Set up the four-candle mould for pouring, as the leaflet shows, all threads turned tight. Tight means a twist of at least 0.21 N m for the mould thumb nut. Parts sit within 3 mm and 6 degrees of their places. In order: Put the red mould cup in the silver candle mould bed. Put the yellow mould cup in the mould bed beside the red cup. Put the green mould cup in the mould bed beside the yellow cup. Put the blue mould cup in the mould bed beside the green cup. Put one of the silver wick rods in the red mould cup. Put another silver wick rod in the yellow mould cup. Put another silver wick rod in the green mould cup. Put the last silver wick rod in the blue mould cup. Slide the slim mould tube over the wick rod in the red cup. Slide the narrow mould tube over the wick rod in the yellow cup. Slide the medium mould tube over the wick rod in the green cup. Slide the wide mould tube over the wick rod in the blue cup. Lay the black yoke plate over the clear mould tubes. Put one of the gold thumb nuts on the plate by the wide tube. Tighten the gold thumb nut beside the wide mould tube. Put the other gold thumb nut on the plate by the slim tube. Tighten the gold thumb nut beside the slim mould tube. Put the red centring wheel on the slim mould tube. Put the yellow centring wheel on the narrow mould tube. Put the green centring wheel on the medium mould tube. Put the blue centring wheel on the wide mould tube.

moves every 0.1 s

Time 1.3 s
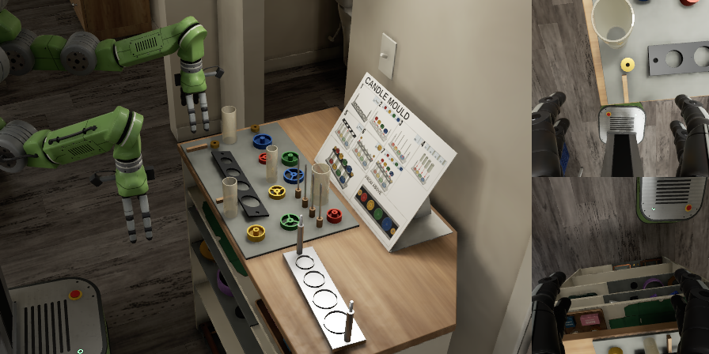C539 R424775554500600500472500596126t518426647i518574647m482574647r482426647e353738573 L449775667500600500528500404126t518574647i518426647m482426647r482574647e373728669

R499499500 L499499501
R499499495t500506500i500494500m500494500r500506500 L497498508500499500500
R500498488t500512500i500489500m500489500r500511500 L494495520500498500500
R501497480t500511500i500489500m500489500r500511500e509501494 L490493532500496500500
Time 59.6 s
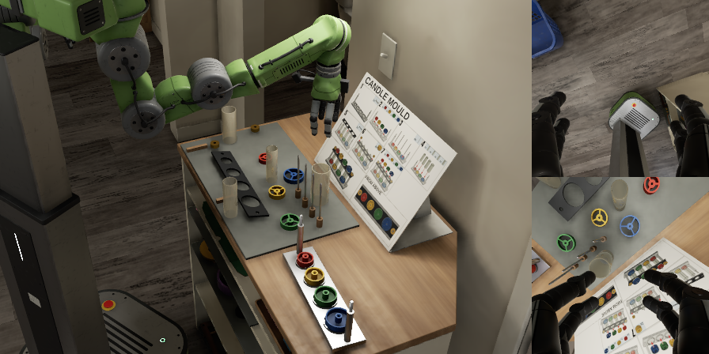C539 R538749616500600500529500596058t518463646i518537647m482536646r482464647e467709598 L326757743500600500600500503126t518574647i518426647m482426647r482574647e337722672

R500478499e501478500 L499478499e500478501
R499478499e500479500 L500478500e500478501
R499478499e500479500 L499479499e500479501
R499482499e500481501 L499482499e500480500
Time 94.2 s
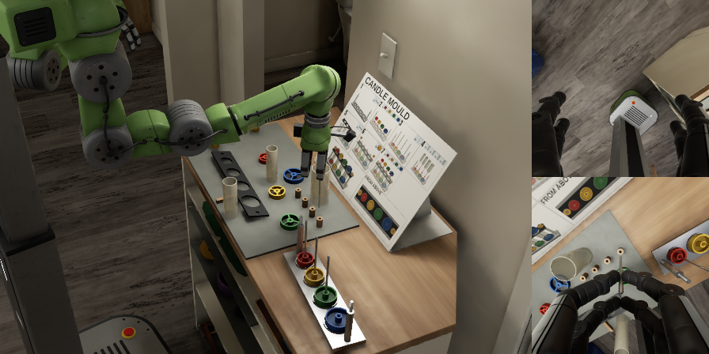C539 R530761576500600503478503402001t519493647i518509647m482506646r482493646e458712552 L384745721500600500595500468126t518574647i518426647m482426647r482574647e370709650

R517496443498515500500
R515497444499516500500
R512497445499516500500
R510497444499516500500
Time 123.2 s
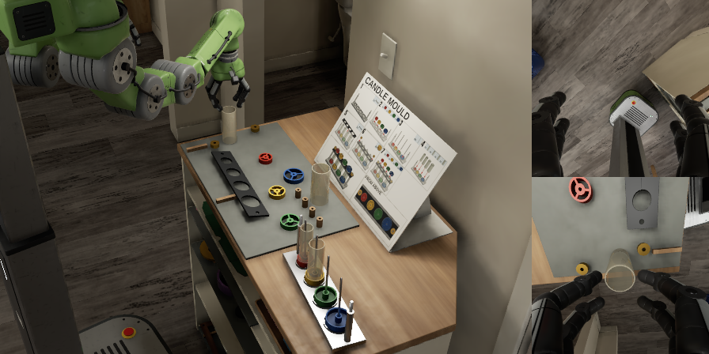C539 R472772678498600505406500467042t518471647i518529646m482529647r482471646e444713602 L384745721500600500595500468126t518574647i518426647m482426647r482574647e370709650

R500499498
hold
hold
hold
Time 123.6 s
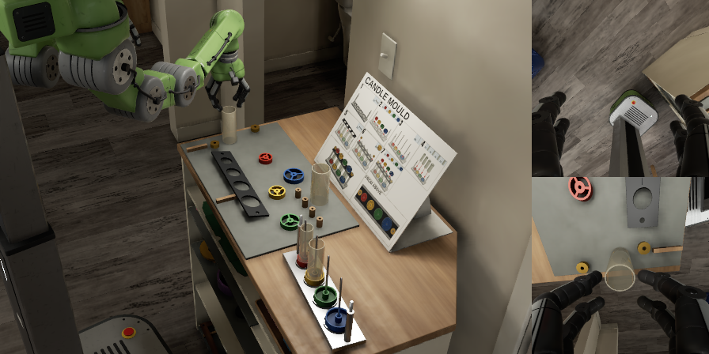C539 R472772677498600507406500467042t518471647i518529646m482529647r482471646e444713602 L384745720500600500595500468126t518574647i518426647m482426647r482574647e370709650

R500512497500501500500
R501524494
R501527493
R501523496
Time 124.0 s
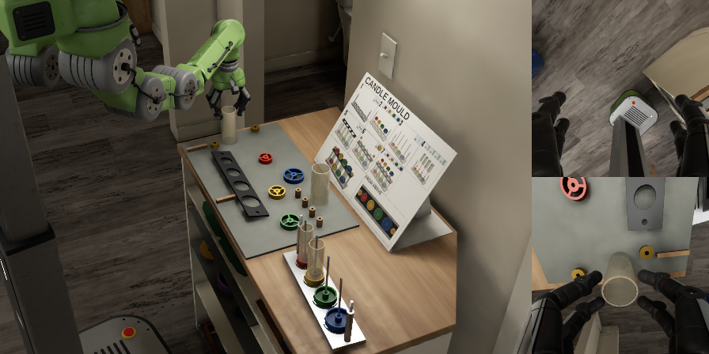C539 R472779676498600506405500468042t518471647i518529646m482529647r482471646e444716601 L384745721500600500595500468126t518574647i518426647m482426647r482574647e370709650

R500521497
R499518498
R500510499
R500503499
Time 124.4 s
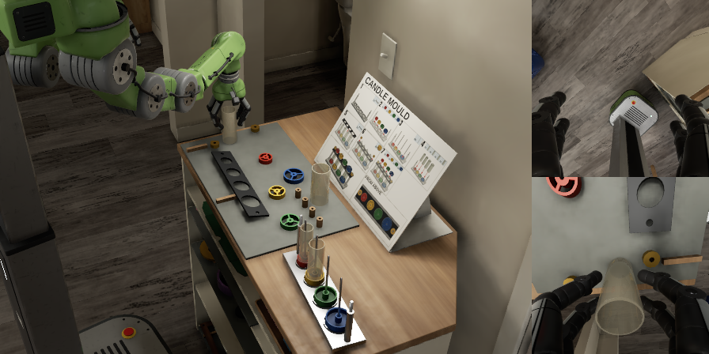C539 R473787676498600506405500468042t518471647i518529646m482529647r482471646e444717601 L384745721500600500595500468126t518574647i518426647m482426647r482574647e370709650

hold
R499499498500500500500
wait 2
R500499498
hold
R500499497
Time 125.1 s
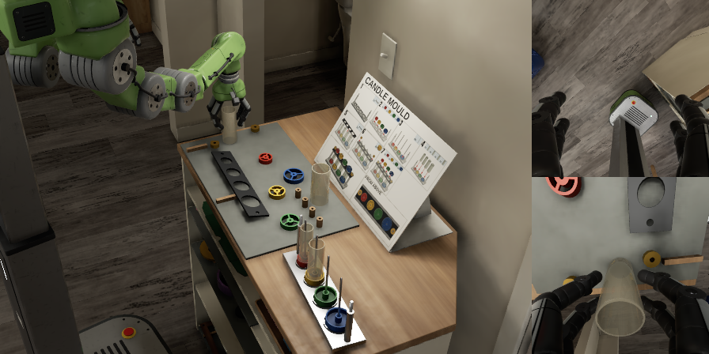C539 R473787676498600506405500468042t518471647i518529646m482529647r482471646e444717601 L384745721500600500595500468126t518574647i518426647m482426647r482574647e370709650

hold
R500498497
R500498498
hold
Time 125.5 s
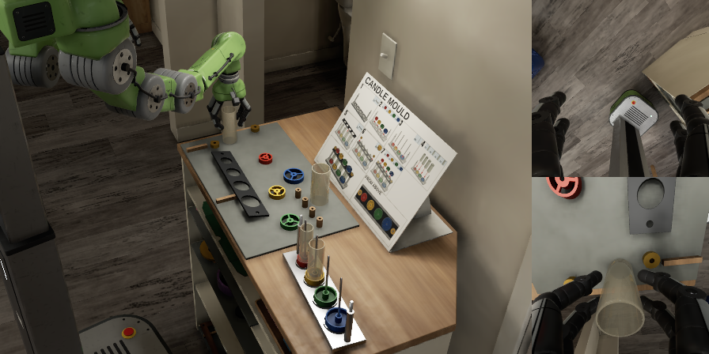C539 R473787676498600506405500468042t518471647i518529646m482529647r482471646e444717600 L384745721500600500595500468126t518574647i518426647m482426647r482574647e370709650

hold
Rt500506500i500495500m500494500r500505500
Rt500511500i500489500m500489500r500511500
Rt500512500i500488500m500488500r500512500
Rt500502499i500496499m500496499r500504499
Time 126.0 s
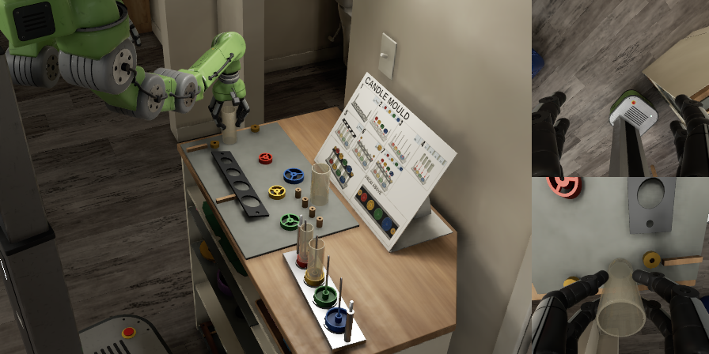C539 R473787676498600506405500468026t518480647i518522647m482522647r482479647e444717601 L384745721500600500595500468126t518574647i518426647m482426647r482574647e370709650

Rt500504498i500494497m500493497r500507497
Rt500507496i500489495m500488495r500511495
R500494498t500508497r500512496
R500485498i500490497
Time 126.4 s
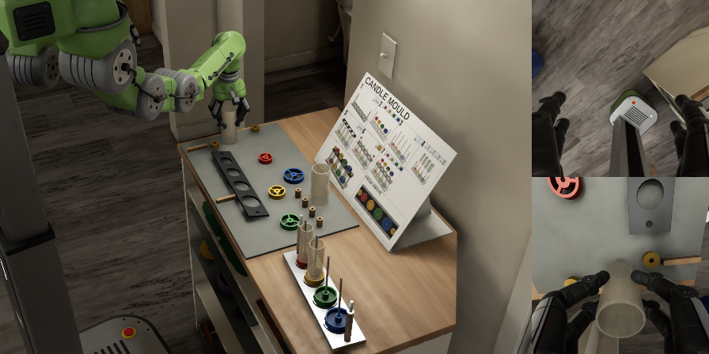C539 R473786676498600506405500468024t519480646i518520646m482520646r482480646e444717600 L384745721500600500595500468126t518574647i518426647m482426647r482574647e370709650

R506477490501500500500
R515474474
R524474459
R529474450
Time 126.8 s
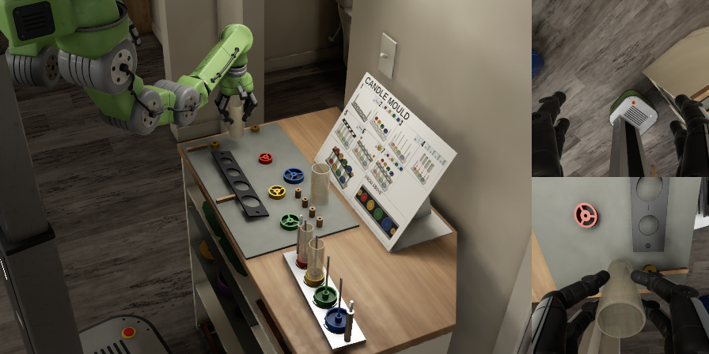C539 R480775664498600508405501468024t519480646i518520646m482520646r482480646e445721593 L384745721500600499595500468126t518574647i518426647m482426647r482574647e370709650

R531476445
R532478442498500500500
R531480442
R530481442
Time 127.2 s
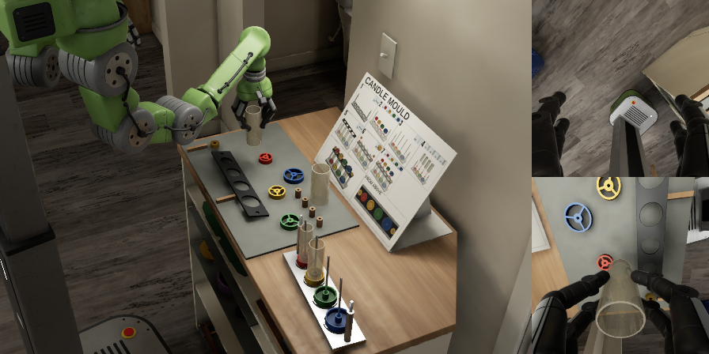C539 R493766641498600508405501468024t519480646i518520646m482520646r482480646e448724579 L384745721500600499595500468126t518574647i518426647m482426647r482574647e370709650

R530483441
R530485440
R529486440
R528486440
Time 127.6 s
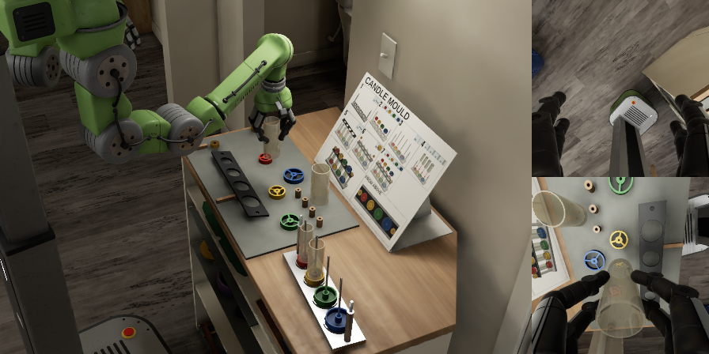C539 R505760617498600507405501468024t519480646i518520646m482520646r482480646e450723567 L384745721500600499595500468126t518574647i518426647m482426647r482574647e370709650

R527487440
R526487440
R524487439
R522486438
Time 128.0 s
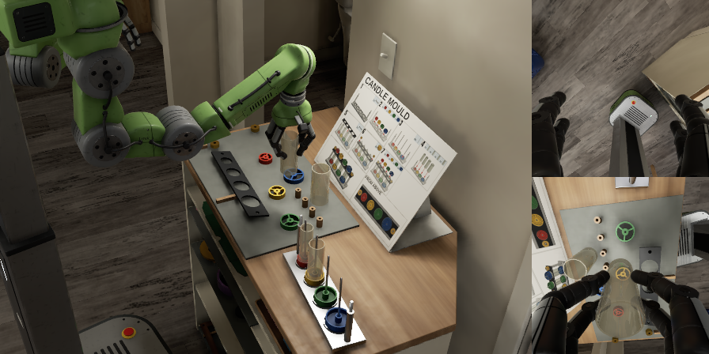C539 R516754592498600507405501468024t519480646i518520646m482520646r482480646e451718557 L384745721500600500595500468126t518574647i518426647m482426647r482574647e370709650

R521487438
R521487437
R520486436
R518486435499500499500
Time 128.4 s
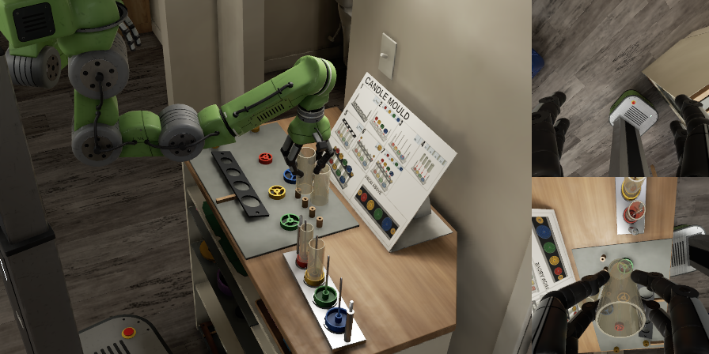C539 R525748566498600507405500468024t519480646i518520646m482520646r482480646e454712548 L384745720500600500595500468126t518574647i518426647m482426647r482574647e370709650

R517486435
R516487434
R514488435
R512491436
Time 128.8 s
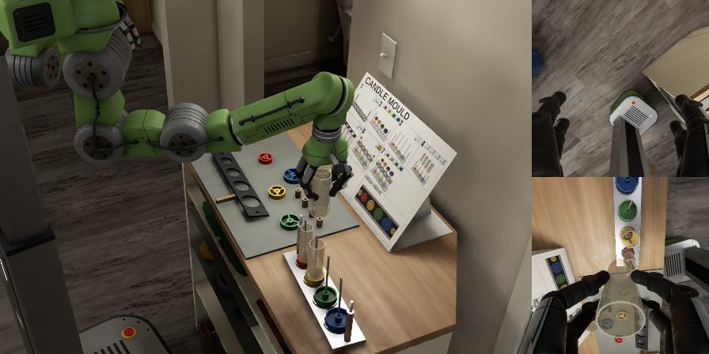C539 R531744539498600507405501468024t519480646i518520646m482520646r482480646e458706539 L384745720500600500595500468126t518574647i518426647m482426647r482574647e370709650

R510495439
R507502444
R505515451
R503528462499500500500
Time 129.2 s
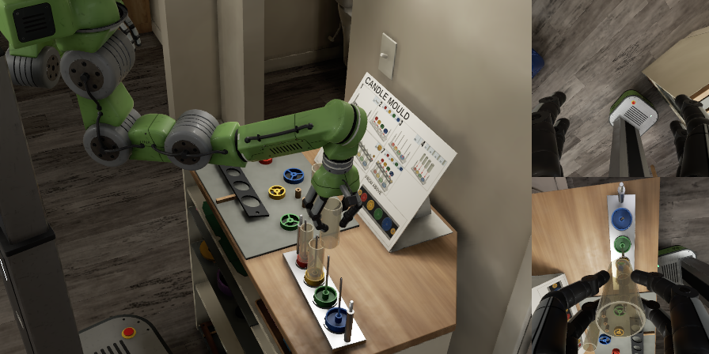C539 R535747516498600507405500468024t519480646i518520646m482520646r482480646e463704530 L384745720500600500595500468126t518574647i518426647m482426647r482574647e370709650

R501541476
R500553489
R498559499
R497557505500500500500
